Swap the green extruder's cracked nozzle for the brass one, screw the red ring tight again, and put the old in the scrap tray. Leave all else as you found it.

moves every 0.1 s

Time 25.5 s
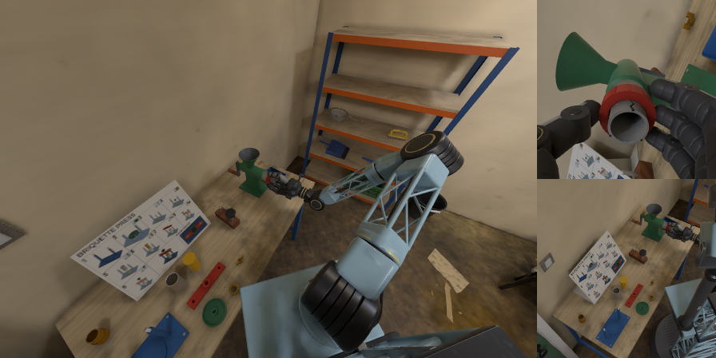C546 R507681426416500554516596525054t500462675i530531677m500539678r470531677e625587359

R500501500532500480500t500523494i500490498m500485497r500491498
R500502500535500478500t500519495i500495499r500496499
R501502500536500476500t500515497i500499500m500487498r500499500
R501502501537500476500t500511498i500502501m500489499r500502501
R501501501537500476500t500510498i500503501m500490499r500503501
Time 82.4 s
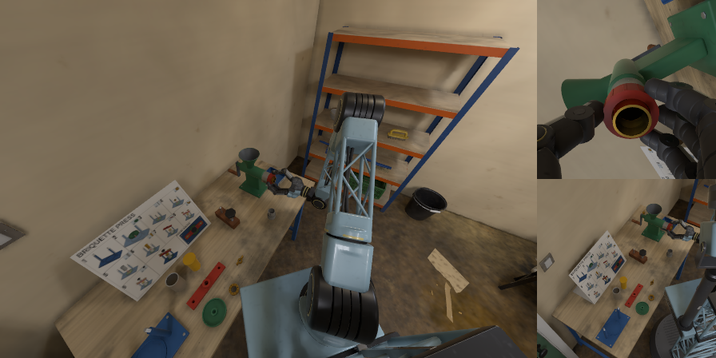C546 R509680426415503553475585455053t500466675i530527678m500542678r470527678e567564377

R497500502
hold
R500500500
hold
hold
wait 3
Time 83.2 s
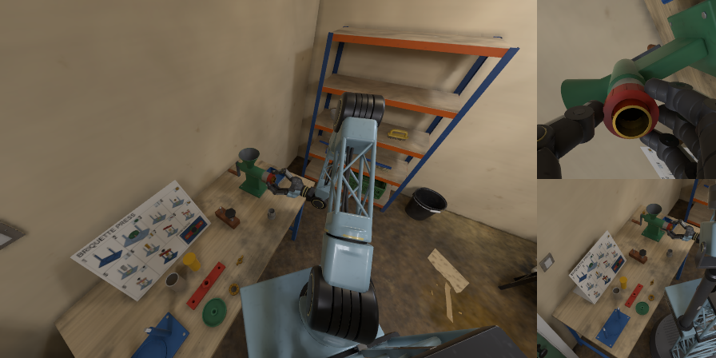C546 R509680426415503553475585454053t500466675i530527678m500542678r470527677e567564377

R499500500494501504500
R499500500487501509500
R500500501480500513500
R500500501474500517500
R500500501469500520500
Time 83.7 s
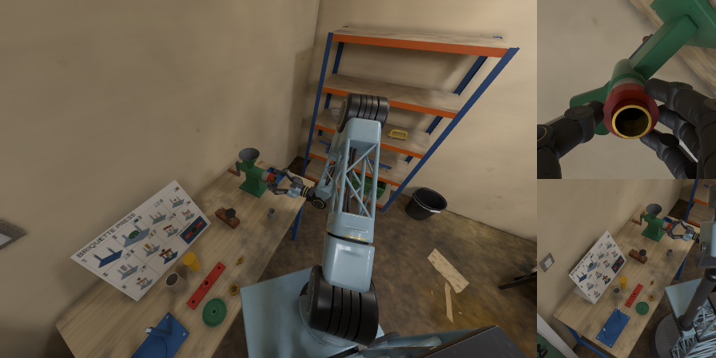C546 R509681426415502552459559431053t500465675i530527677m500542678r470527677e570564377

R499500501466500522500
R499500501465501522500
R499500500464501523500
R499500500464500524500
R499500500463500524500
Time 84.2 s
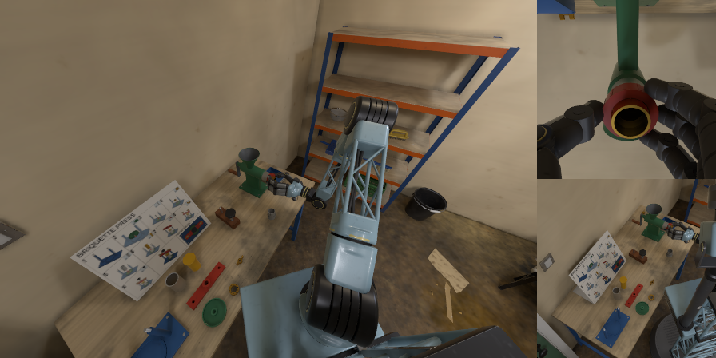C546 R509681426414500551449487415053t500465675i530527677m500542678r470526677e576567377

R499500500462501524500
R499500500462501524500
R498499500463500524500
R498499500463500524500
R498499500462501524500m500484497r500492498
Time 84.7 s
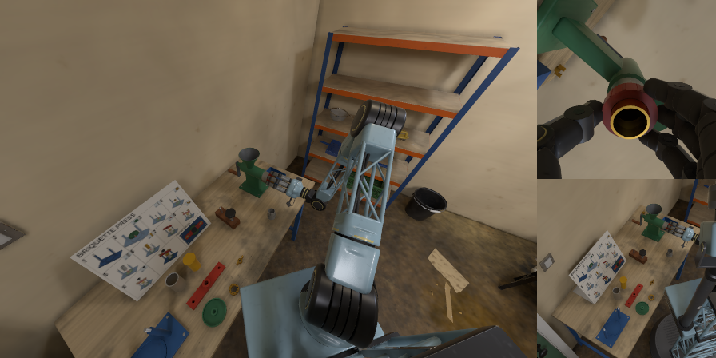C546 R509682426415498552471419449053t500465676i530526677m500541678r470526677e583570376

R498499500462501524500
R498499500463500524500
R498499500463500524500
R498498500462500524500
R498498500462500524500
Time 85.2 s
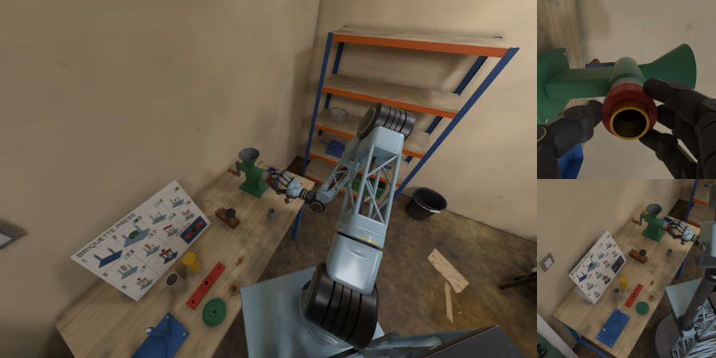C546 R509682425416498554512402514053t500464676i530526677m500541678r470525677e589572375

R498498500463501525500e514504496
R498498500463501524500
R498497500463500524500
R498497501463500524500
R498497501462501525500
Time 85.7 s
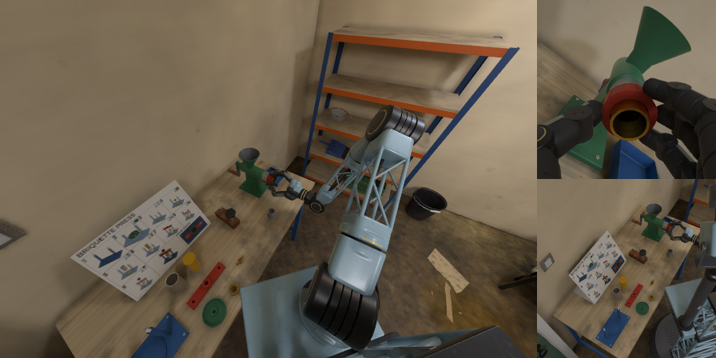C546 R508682425417498555547445569053t500464676i530525677m500540678r470525677e596573372

R498497501462501524500
R498497501466501522500
R499497501471501520500
R499497501481501513500
hold
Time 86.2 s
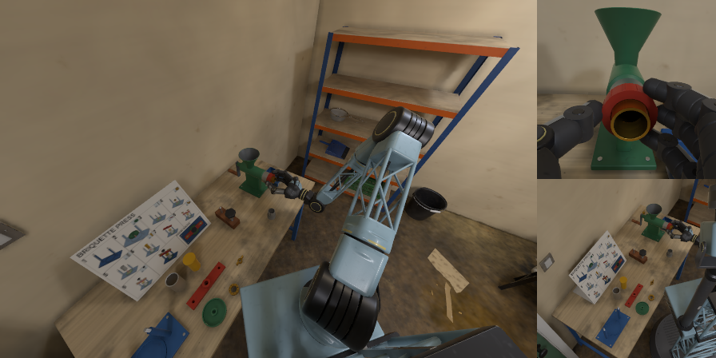C546 R508681425417500556556502583053t500464676i530526677m500541678r470526678e601574370

R499498501499500501500
hold
hold
R500500500500500500500
hold
hold
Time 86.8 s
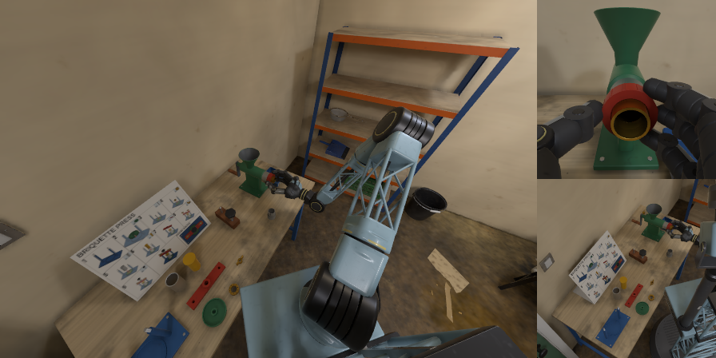C546 R508682425417500555555503583053t500464675i530526677m500541678r470526678e601574370

hold
R500499500499501501500t500522494i500492498m500485497
R499499501491501506500t500510498i500496499m500493499r500496499
R499498502481501512500t500499500i500499500m500500501r500500501
R499497502473501517500i500501500m500501500r500501500
R499498502468500520500
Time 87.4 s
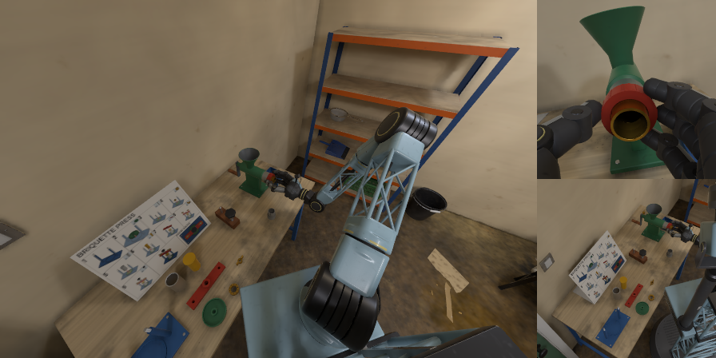C546 R508681425417500556554530579057t500462676i530526677m500542678r470527678e603574369

R500499502466500522500t500500499i500502500m500501500r500501500
R500499502465500523500t500499500i500502500m500502500r500501500
R500500501466500523500t500495500i500507500m500505500r500506500
R501500501467500522500t500491500i500514500m500508500r500514499
R501500500469499520500t500489500i500517500m500510500r500520499
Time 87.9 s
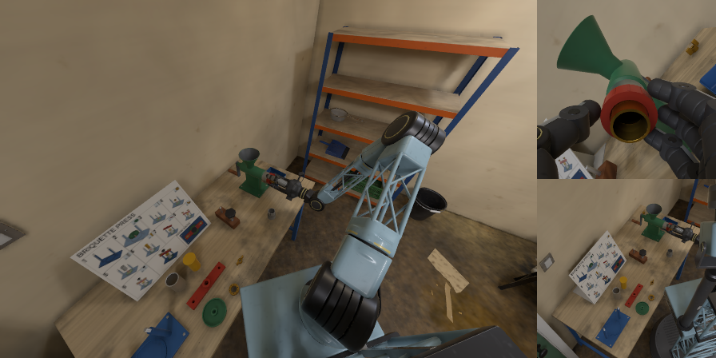C546 R508681426417501555528586542065t500458676i530533678m500546678r470533678e608576366

R501500500472499518500t500493500m500507500r500514500
R500501500478500515500m500503500r500507500
R500501500484500510500m500499500
R500500500497500502500r500499500
R500499500511500493500m500497500
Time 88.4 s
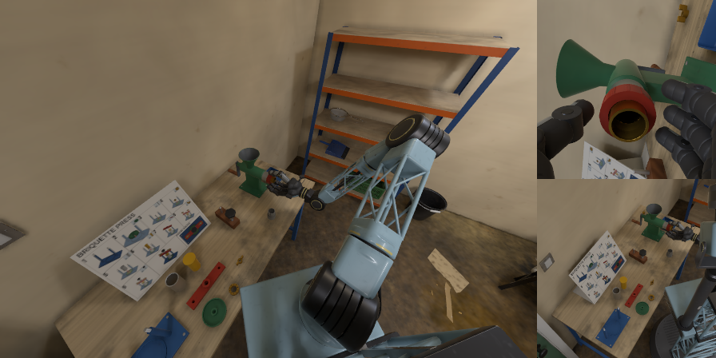C546 R508681426416501554508599511077t500452676i530545677m500552678r470547678e611577365

R499500500522500486500m500497500
R499500499529500482500m500497500
R500501499533499480500m500497500
R500501500535499478500m500497500
R500501500536499477500
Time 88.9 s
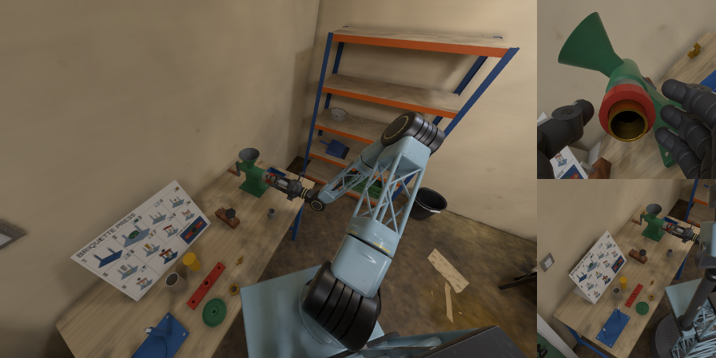C546 R508681426416500554536574557073t500452676i530545677m500548678r470546678e607576367

R499500500537499477500m500498500
R500500500537500477500
R500500500537500477500
R500500500536500477500
R500500500536500477500
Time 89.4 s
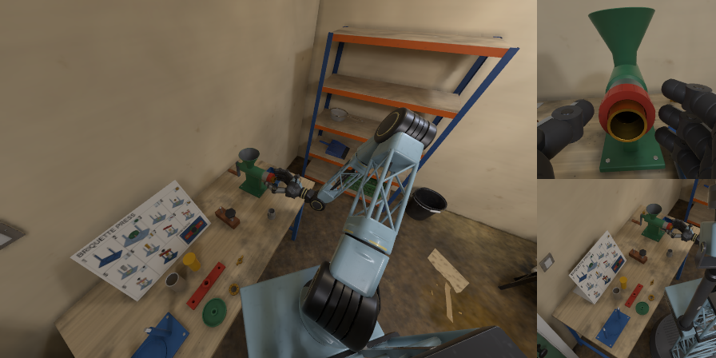C546 R508681426415500553553504584071t500452676i530545677m500547678r470546678e602574370

R499500500536500477500
R500500500537500477500
R500500500537500477500
R500500500536500476500
R500499500536500476500
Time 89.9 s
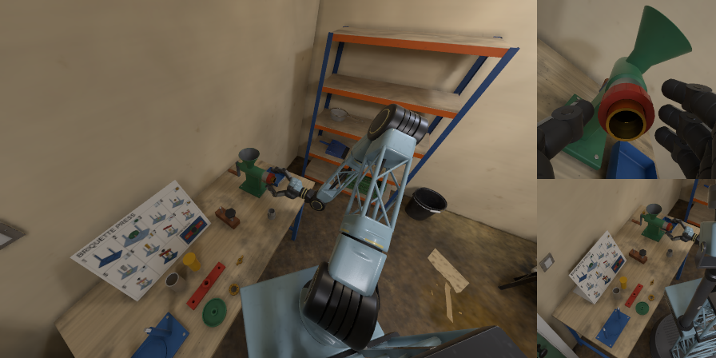C546 R508682426416500554539432562071t500452676i530545677m500546678r470546678e596571371

R499499500536500477500
R500500500536500477500
R500500500536499477500
R499500499537500477500
R499501500537500477500
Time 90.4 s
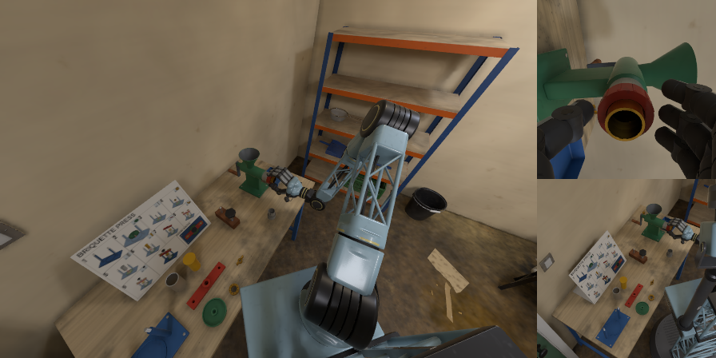C546 R508681426416500554502400503071t500452676i530545677m500546678r470546678e590569373

R500500500536500477500
R501500500536500476500
R500500499536500476500
R500500500536500477500
R499500500537500477500e491499503
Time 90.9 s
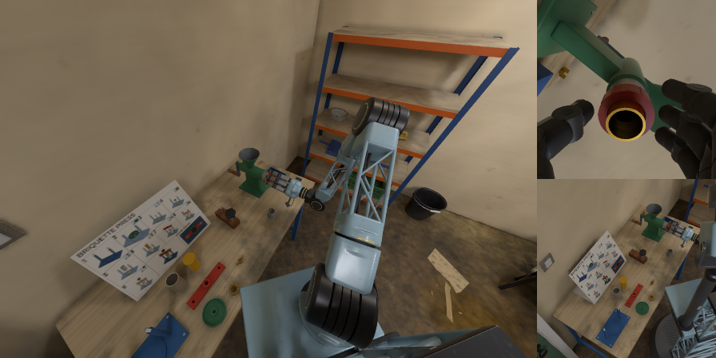C546 R508681425416501554463427443071t500452676i530545677m500546678r470546678e583568375

R500500500537500477500
R500500500536500477500
R499500500536500477500
R500500500537500477500
R500500500537500477500
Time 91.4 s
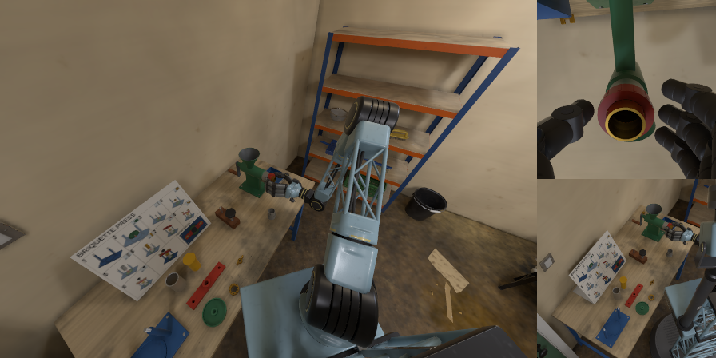C546 R508681425416500554446497416071t500452676i530545677m500546678r470546678e577567377

R500500500536500477500
R499500500536500477500
R500500500536500477500
R500500500535500478500
R500500500532500480500
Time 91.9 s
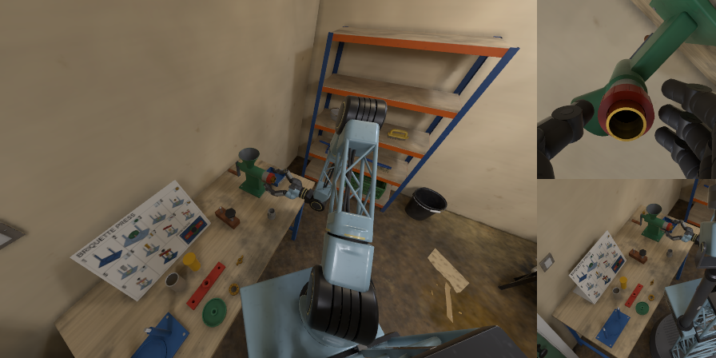C546 R508681426416500554460568438071t500452676i530545677m500546678r470546678e569567379

R499500500524500485500
R500500500
hold
hold
R500500500511500493500t500503500i500497501m500496500r500497500
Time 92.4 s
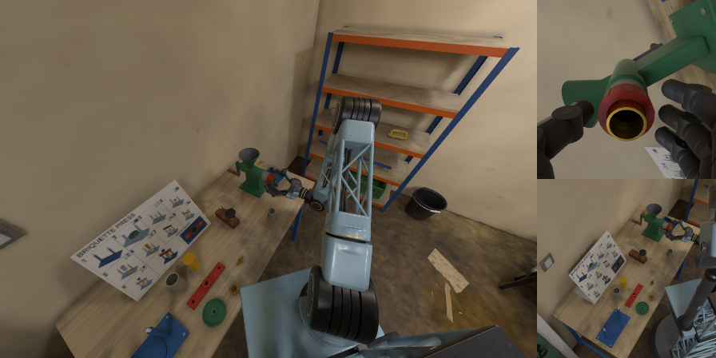C546 R508681426416500554470584454071t500452676i530545677m500546678r470546678e567567379

R500500500521500487500t500507500i500493501m500493500r500493500
R499500500521500487500t500510500i500490500m500490500r500490500
R500500500515500491500t500501500i500499500m500499500r500499500
R500500500503500498500t500507499i500497499m500496499r500497499
R500500500490500506500t500514497i500494499m500493499r500494499
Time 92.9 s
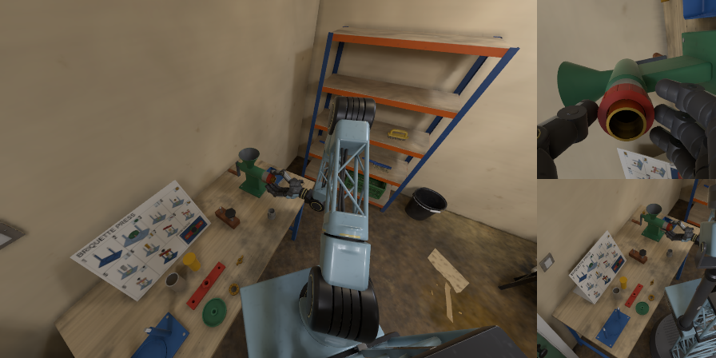C546 R508681426416499554485596478059t500458676i530539678m500540678r470540678e563567380

R500499500479500513500t500524494i500488498m500487498r500488498
R500500499473500517500t500523494i500489498m500488498r500489498
R500501499468500520500t500523494i500490498m500485497r500490498
R500502499464500522500t500519496i500495500r500495500e518502497
R500502498463500524500t500516497i500499501m500486498r500499501
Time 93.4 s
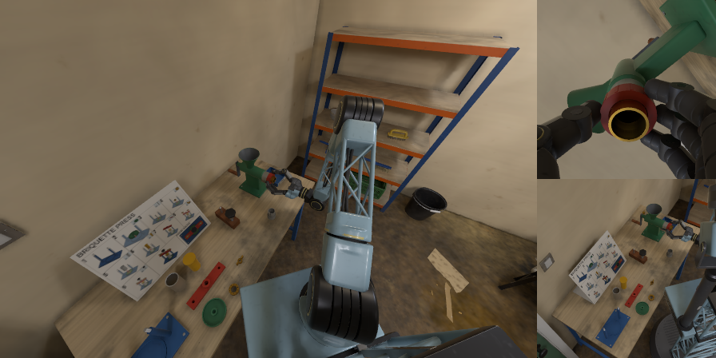C546 R508681426416500554459567437053t500463675i530527676m500539678r470527676e569567379

R500501498463501524500t500513497i500501500m500489498r500502501
R499501498462500524500t500511498i500503501m500490499r500503501
R499500498462500524500t500509498i500504501m500491499r500504501
R499501498463500524500t500507499r500504501
R499500498463500523500
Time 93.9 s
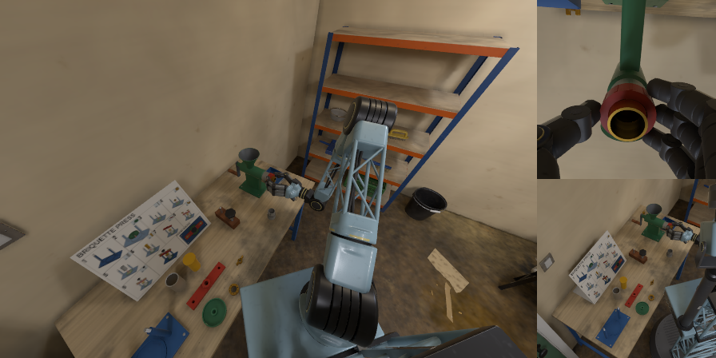C546 R508682426416500555445494416054t500461676i530530677m500539678r470530677e577568377

R499500499462500524500
R499500499462500524500t500509498
R499500499463500524500
R499499499463500524500
R499499499463500524500
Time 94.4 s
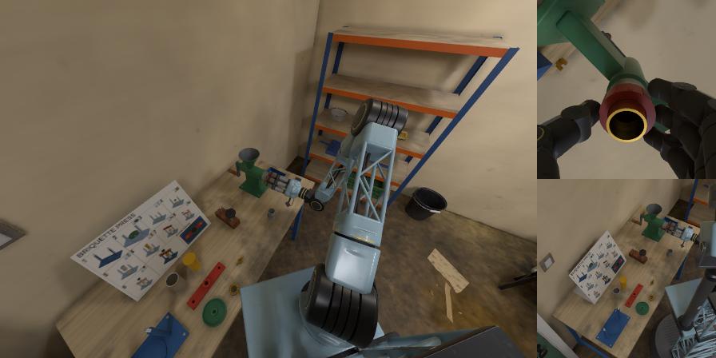C546 R508682426416500554464424445055t500461676i530531678m500539678r470532677e584569375

R499499499463500524500
R499499499463500523500
R500499499463500523500
R499499499463500524500
R500499500463500524500
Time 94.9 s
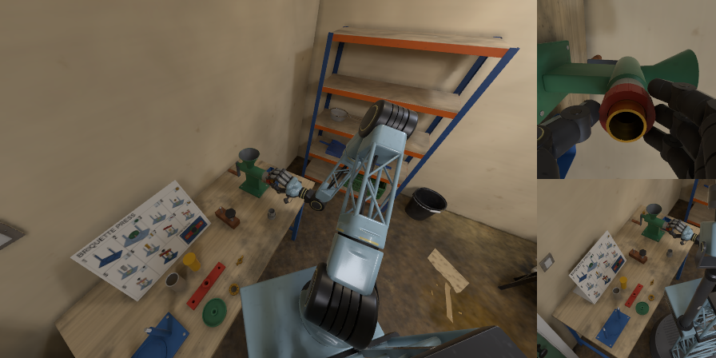C546 R508682426416501554504400507054t500461676i530531678m500539678r470532677e590570373

R500499500464500524500
R500499500464500523500
R500499500463500523500t500510498r500499500
R500499500463500524500
R500499500464500524500
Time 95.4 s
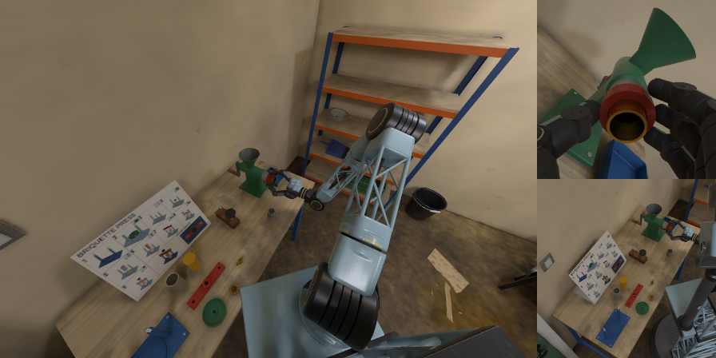C546 R508682426416501554541436565054t500461676i530531678m500539678r470531677e596572372

R500499500464500524500
R500499500463500523500e514505494
R500499500463500523500
R500499500463500524500
R500499501463500524500
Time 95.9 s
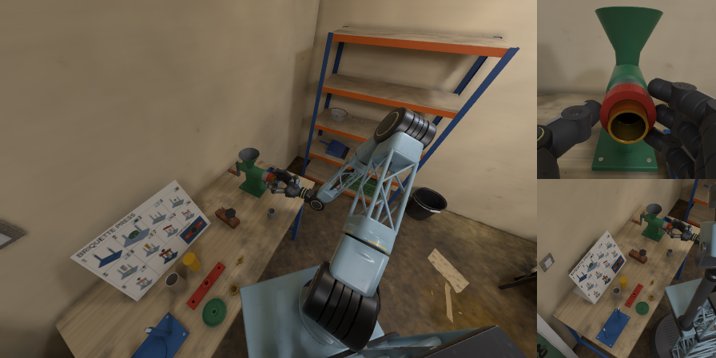C546 R507681426415500553553510584054t500462676i530531678m500539679r470531677e603574369

R501499501464501523500t500508499r500501500
R500500501464501523500
R500500501463500523500
R500500501465500523500t500507499
R500500501468500520500
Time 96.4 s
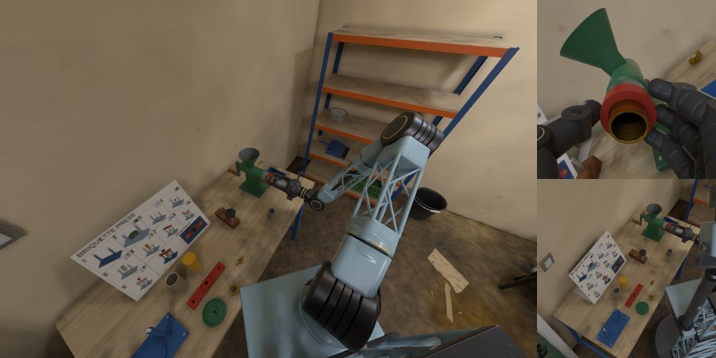C546 R507681426416499554534577554054t500462676i530531678m500540679r470532677e608577368

R500500500476500515500
R500500500488500507500
hold
hold
R500500500490500507500t500505499m500493499
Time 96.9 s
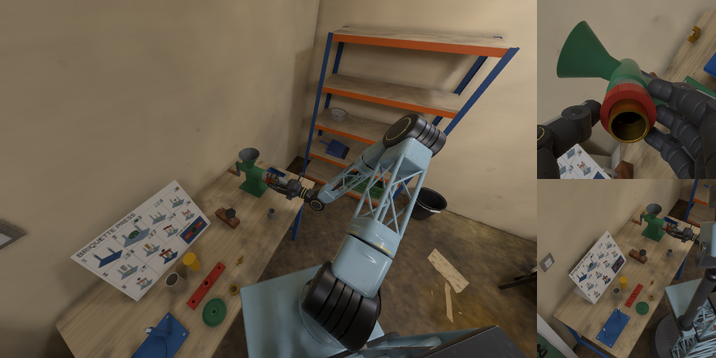C546 R508681426416500554522591536055t500462676i530531678m500540679r470532677e609577367

R500500500480500513500t500502500m500498500
R500500500478500514500t500499500m500501500
R500501500483500510500i500501500r500501500
R500501500497500502500t500499500i500502500m500501500r500502500
R500500500511500493500t500499500
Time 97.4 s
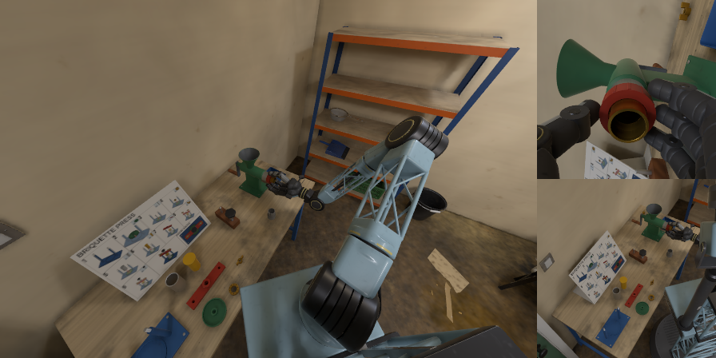C546 R508681426416499554506599511058t500460676i530531678m500541679r470532677e611579366

R500500500521500486500t500497500i500504500m500503500r500504500
R500500500528500482500t500493499i500509500m500506499r500509500
R500500500533500479500t500489499i500513500m500508499r500512500
R500500500536500478500t500492500m500505500
R499500500536500477500t500497500m500502500
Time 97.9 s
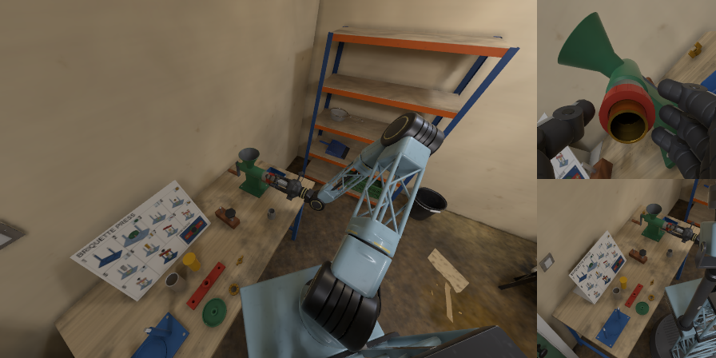C546 R508681426416499554535574557073t500451675i530543678m500548678r470543678e607577368

R500500500536500477500m500499500
R500500500536500477500m500498500r500501501
R500500500537500477500
R499500500537500477500
R499500500536500477500
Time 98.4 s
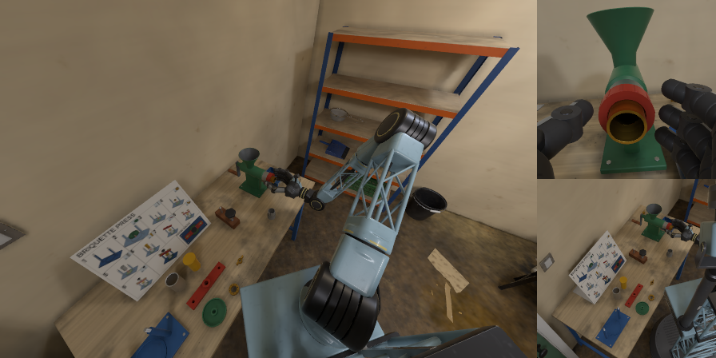C546 R508681426415499553553505584072t500451676i530545678m500547678r470546678e602574370

R500500500536500476500
R500499500537500476500
R500500500537500477500
R500500500536500477500
R500500500536500477500
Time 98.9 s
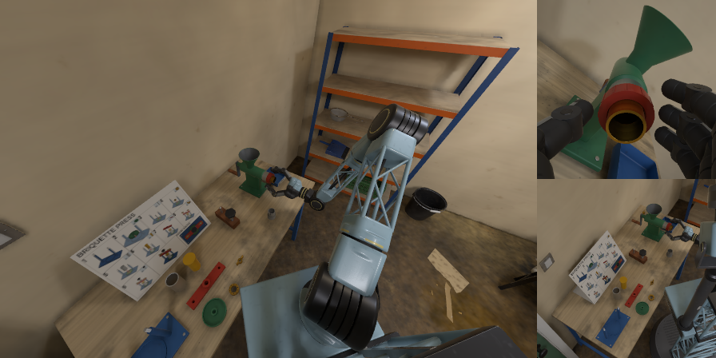C546 R508681426416500554540433563072t500451676i530545678m500547678r470546678e596571371

R499500499536500477500
R500501500536500477500
R500500500536500477500
R500499500537500477500
R499500500537500476500
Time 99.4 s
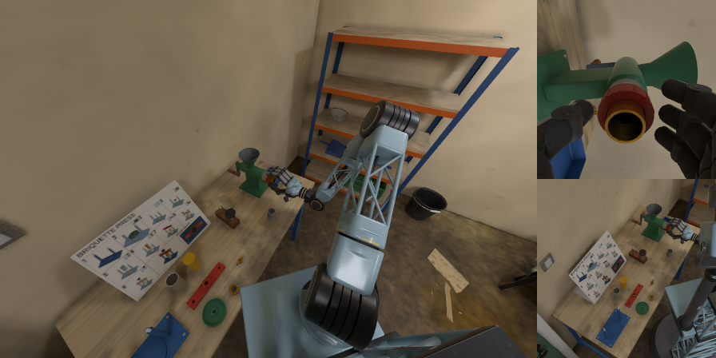C546 R508681426416500554503400504072t500451676i530545678m500547678r470546678e590570374

R499500500536500476500
R500500500536500477500
R500500500536500477500
R500500500536500477500
R499500499536500477500e490498503
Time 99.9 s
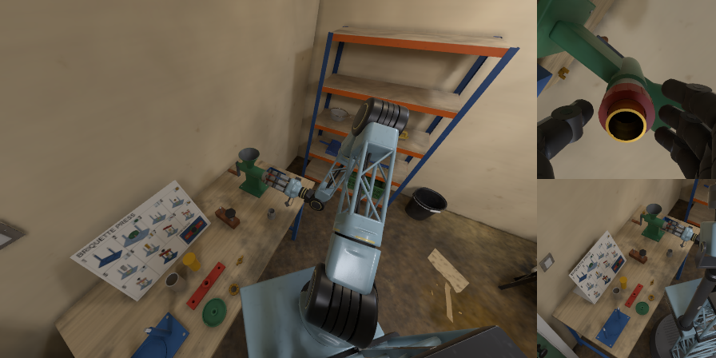C546 R507681426416501554463426444072t500451676i530545678m500547678r470546678e582568375

R500500500537500477500
R501500500537500477500
R500500500536500476500
R500500500536500477500
R499500500537500477500
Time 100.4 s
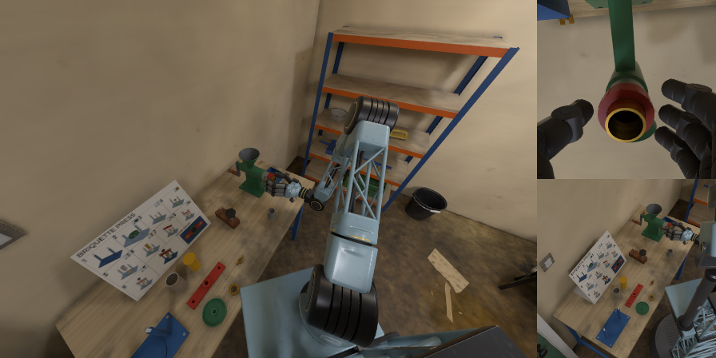C546 R508681426416500554446495416072t500451676i530545678m500547678r470546678e576567377

R500501500537500477500
R499500500536500477500
R500499500536500477500
R500500500535500478500
R500500500532500480500
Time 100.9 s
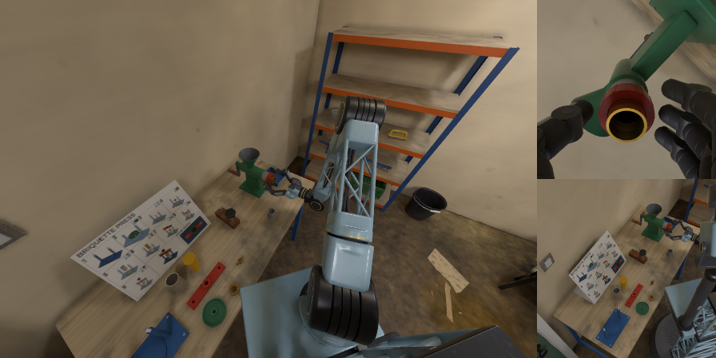C546 R508681426416500554460567438072t500451676i530545678m500547678r470546678e569567379

R500500500523500485500
R500500500511500493500
hold
hold
R500500500500500500500
